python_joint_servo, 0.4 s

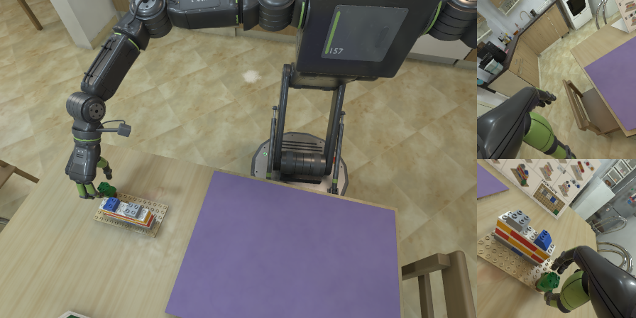R joints 70 85 -88 67 104 -36 -15, 454 -649 73, 1 -1 -100, 99 -17 1, 40, tips 15 19 125, 24 74 126, 7 75 125, -10 42 60, -22 40 55. L joints 84 67 -54 120 74 -93 48, 446 284 305, 0 0 -100, -100 0 0, 96, tips 15 12 123, 21 -106 124, 4 -106 125, -13 -107 122, -28 -104 102. Torso joints 360. Base. Camera 746 -232 738, -53 -7 -85, -11 99 -1
right.servo_j([1.220, 1.478, -1.527, 1.166, 1.811, -0.633, -0.255])
right.gripper.move(0.040)
right.move_thumb(0.015, 0.019, 0.125)
right.move_index(0.024, 0.074, 0.126)
right.move_middle(0.007, 0.075, 0.125)
right.move_ring(-0.010, 0.042, 0.060)
right.move_little(-0.022, 0.040, 0.055)
left.servo_j([1.463, 1.169, -0.950, 2.100, 1.295, -1.628, 0.837])
left.gripper.move(0.096)
left.move_thumb(0.015, 0.012, 0.123)
left.move_index(0.021, -0.106, 0.124)
left.move_middle(0.004, -0.106, 0.125)
left.move_ring(-0.013, -0.107, 0.122)
left.move_little(-0.028, -0.104, 0.102)
torso.move(0.360)
base.move(0.000, 0.000, 0.000)

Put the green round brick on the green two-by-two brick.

right.servo_j([1.284, 1.642, -1.451, 1.361, 1.714, -0.761, -0.165])
right.gripper.move(0.060)
right.move_thumb(0.015, 0.009, 0.125)
right.move_index(0.024, 0.085, 0.126)
right.move_middle(0.007, 0.084, 0.126)
right.move_ring(-0.010, 0.041, 0.065)
right.move_little(-0.021, 0.039, 0.060)
left.servo_j([1.463, 1.171, -0.950, 2.102, 1.295, -1.628, 0.837])
